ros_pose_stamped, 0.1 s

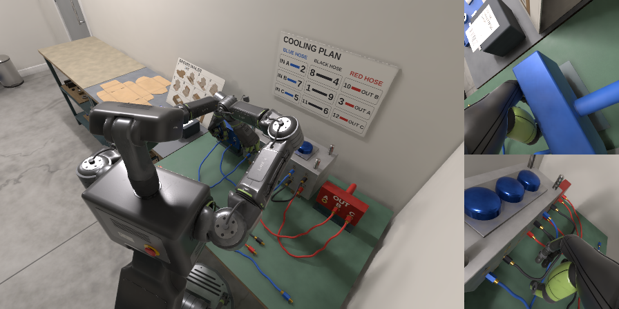R 502 -99 199, 15 11 -98, -17 -98 -14, 30, tips 15 24 124, 24 69 125, 7 69 125, -10 40 66, -22 39 59. L 628 79 89, -19 -50 -84, -15 -83 53, 9, tips 12 -34 123, 23 -59 125, 7 -59 125, -10 -43 56, -22 -41 51. Base. Camera -246 -342 922, 66 28 -70, 41 -91 2
right_pose: {position: {x: 0.5022, y: -0.0989, z: 0.1987}, orientation: {x: -0.992, y: 0.090, z: -0.068, w: 0.062}}
right_gripper: {position: 0.0298}
right_thumb: {thumb_x: 0.0151, thumb_y: 0.0244, thumb_z: 0.1242}
right_index: {index_x: 0.0236, index_y: 0.0695, index_z: 0.1255}
right_middle: {middle_x: 0.0066, middle_y: 0.0690, middle_z: 0.1255}
right_ring: {ring_x: -0.0098, ring_y: 0.0403, ring_z: 0.0658}
right_little: {little_x: -0.0217, little_y: 0.0393, little_z: 0.0593}
left_pose: {position: {x: 0.6281, y: 0.0789, z: 0.0889}, orientation: {x: 0.955, y: -0.100, z: -0.072, w: 0.270}}
left_gripper: {position: 0.0091}
left_thumb: {thumb_x: 0.0121, thumb_y: -0.0345, thumb_z: 0.1233}
left_index: {index_x: 0.0233, index_y: -0.0586, index_z: 0.1252}
left_middle: {middle_x: 0.0066, middle_y: -0.0587, middle_z: 0.1251}
left_ring: {ring_x: -0.0100, ring_y: -0.0433, ring_z: 0.0556}
left_little: {little_x: -0.0217, little_y: -0.0414, little_z: 0.0509}
base: {forward: 0.0000, left: 0.0000, turn_left: 0.000}

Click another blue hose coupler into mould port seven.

right_pose: {position: {x: 0.5026, y: -0.0997, z: 0.1983}, orientation: {x: -0.992, y: 0.090, z: -0.068, w: 0.062}}
right_gripper: {position: 0.0299}
right_thumb: {thumb_x: 0.0152, thumb_y: 0.0244, thumb_z: 0.1245}
right_index: {index_x: 0.0237, index_y: 0.0695, index_z: 0.1258}
right_middle: {middle_x: 0.0063, middle_y: 0.0693, middle_z: 0.1256}
right_ring: {ring_x: -0.0098, ring_y: 0.0402, ring_z: 0.0656}
right_little: {little_x: -0.0215, little_y: 0.0393, little_z: 0.0593}
left_pose: {position: {x: 0.6328, y: 0.0747, z: 0.0897}, orientation: {x: 0.956, y: -0.090, z: -0.070, w: 0.271}}
left_gripper: {position: 0.0000}
left_thumb: {thumb_x: 0.0179, thumb_y: -0.0623, thumb_z: 0.1114}
left_index: {index_x: 0.0208, index_y: -0.0438, index_z: 0.1193}
left_middle: {middle_x: 0.0056, middle_y: -0.0441, middle_z: 0.1182}
left_ring: {ring_x: -0.0101, ring_y: -0.0436, ring_z: 0.0554}
left_little: {little_x: -0.0213, little_y: -0.0414, little_z: 0.0509}
base: {forward: 0.0001, left: 0.0000, turn_left: 0.000}
